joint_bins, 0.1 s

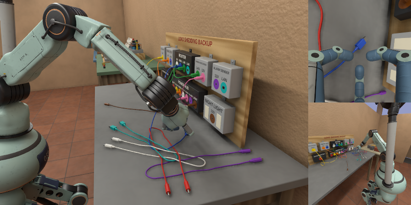R joints 33 40 81 60 57 -55, 586 -203 51, 48 47 -74, 87 -36 34, 26, tips 0 -21 132, 18 11 133, -18 10 132. Torso joints 171. Base. Camera 319 -869 424, 22 91 -35, 97 -25 -4

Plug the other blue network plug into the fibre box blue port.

128 129 127 128 128 128 48 128 128 128 128 128 128 128 128 128 128 128 128 128
